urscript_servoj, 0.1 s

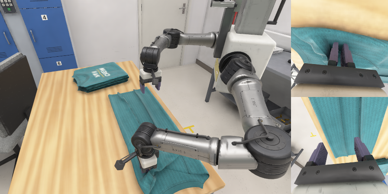R joints 95 -21 -88 68 94 -92 -38, 410 254 168, 0 0 -100, 79 61 0, 71. L joints 108 99 -121 106 84 -78 46, 332 591 26, 0 0 -100, 60 -80 0, 11. Torso joints 220. Base. Camera 228 943 622, 23 -78 -58, -96 -29 0
servoj([1.6579, -0.3690, -1.5369, 1.1932, 1.6432, -1.6076, -0.6663]) # right
rq_move(63) # right
servoj([1.8814, 1.7262, -2.1170, 1.8519, 1.4588, -1.3597, 0.7993]) # left
rq_move(226) # left
set_torso([0.220])
set_base([0.000, 0.000, 0.0000])

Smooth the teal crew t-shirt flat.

servoj([1.8726, 1.7654, -2.0991, 1.8381, 1.4528, -1.3688, 0.7492]) # left
rq_move(228) # left
set_base([0.000, 0.000, 0.0002])
